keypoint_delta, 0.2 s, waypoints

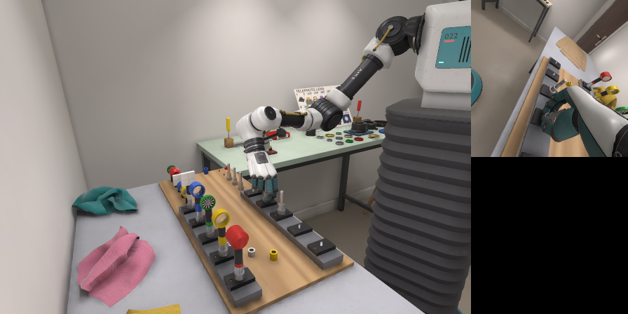R 82 395 746, 0 100 0, 28 0 -96, 13, tips 15 32 124, 25 59 125, 6 62 125, -10 43 56, -22 42 51. Base. Camera 459, -1 34 94, 100 4 0

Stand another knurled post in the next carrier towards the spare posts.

R500501499514500487488500512t501513496i498495498m500491496r500500500l500500501 B500500500
